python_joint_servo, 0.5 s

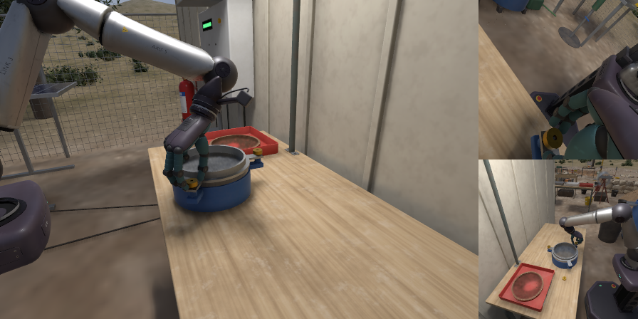R joints -4 37 -31 82 -3 96 144, 440 -178 902, -1 0 -100, -98 -18 1, 31, tips 14 23 124, 24 70 126, 6 68 125, -10 42 57, -22 41 51. Torso joints 557. Base. Camera 243 -674 1162, 50 77 -39, 83 -56 -4
arm.servo_j([-0.078, 0.648, -0.543, 1.438, -0.056, 1.669, 2.512])
arm.gripper.move(0.031)
arm.move_thumb(0.014, 0.023, 0.124)
arm.move_index(0.024, 0.070, 0.126)
arm.move_middle(0.006, 0.068, 0.125)
arm.move_ring(-0.010, 0.042, 0.057)
arm.move_little(-0.022, 0.041, 0.051)
torso.move(0.557)
base.move(0.000, 0.000, 0.000)

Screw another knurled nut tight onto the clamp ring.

arm.servo_j([-0.196, 0.345, -0.433, 1.832, -0.562, 1.116, 1.926])
arm.gripper.move(0.035)
arm.move_thumb(0.015, 0.021, 0.124)
arm.move_index(0.024, 0.071, 0.125)
arm.move_middle(0.006, 0.072, 0.125)
arm.move_ring(-0.010, 0.041, 0.063)
arm.move_little(-0.021, 0.039, 0.057)
